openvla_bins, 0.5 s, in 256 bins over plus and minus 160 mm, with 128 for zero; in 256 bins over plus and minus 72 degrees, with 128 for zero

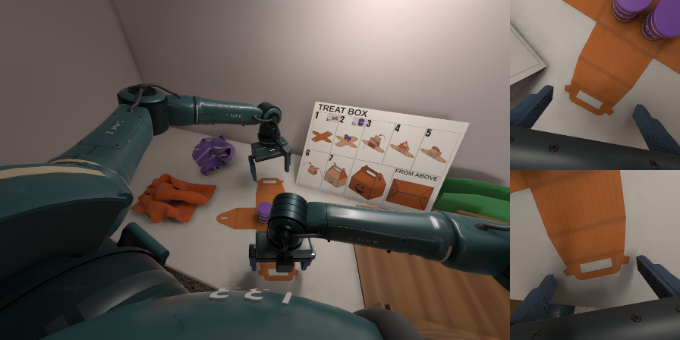R 58 231 451, 1 74 67, 100 -1 0, 110. L 56 9 650, 9 79 61, -95 25 -18, 110. Base. Camera 512, 0 -74 -67

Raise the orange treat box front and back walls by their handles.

128 128 128 128 128 128 255 129 134 154 136 143 151 255 128 128 128
